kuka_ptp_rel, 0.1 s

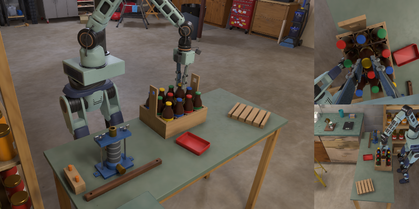R joints -30 29 2 103 -1 48 -50, 447 255 216, 0 0 -100, 99 -13 0, 28. Torso joints 432. Base. Camera 1206 -728 779, -60 64 -49, 71 70 5

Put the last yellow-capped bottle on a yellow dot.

PTP_REL {A1 0.03, A2 1.02, A3 0.03, A4 0.43, A5 -0.10, A6 -1.46, A7 0.07}
GRIP(0.3)
